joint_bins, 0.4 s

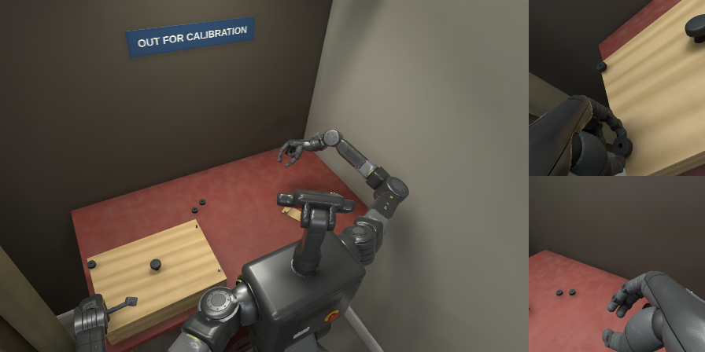R joints 70 67 -56 86 116 -59 7, 521 -293 1092, -10 64 -76, 96 25 9, 22, tips 15 28 125, 24 66 125, 6 66 126, -10 41 66, -21 39 60. L joints 82 123 -94 128 78 -41 15, 259 497 963, 1 -1 -100, -100 -9 -1, 9, tips 6 -30 124, 23 -63 126, 7 -45 69, -10 -42 62, -22 -41 55. Torso joints 320. Base. Camera -318 369 2026, 59 -41 -69, -49 -87 9

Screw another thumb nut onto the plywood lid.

128 128 128 128 128 128 128 59 128 128 128 128 128 128 128 128 128 128 128 128 128 128 128 128 128 128 128 128 128 128 7 120 138 131 134 119 132 128 128 128 128 128 128 128 128 128 128 128 128 128
